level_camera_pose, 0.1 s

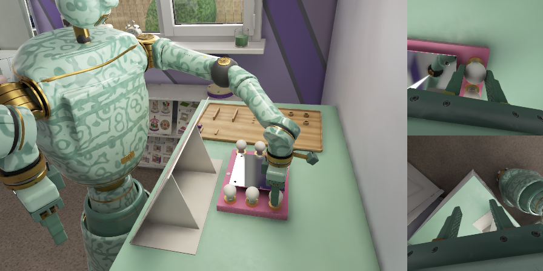R -305 418 370, 0 100 0, -72 0 69, 53. L 168 624 638, -1 100 -1, -35 -1 -94, 38. Base. Camera 700, -4 54 84, 100 7 0
R424605342500600500428500569053 L542656409499600499465499406038 B500500500

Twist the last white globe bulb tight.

L542656409499600498424499435034
